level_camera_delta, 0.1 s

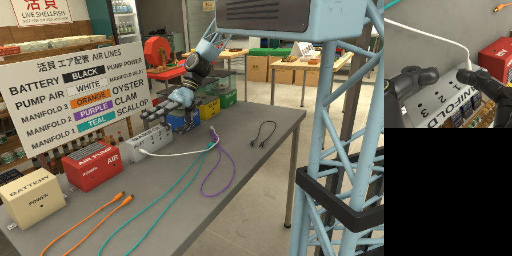R -114 410 906, -44 81 -39, -69 -58 -43, 24, tips 0 -25 158, 30 125 157, 0 22 160, -30 124 158. Base. Camera 517, -3 41 91, 100 8 0

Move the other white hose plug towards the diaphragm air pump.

R540497548512503490500t500500500i500499501m500499500r500501499 B500500500
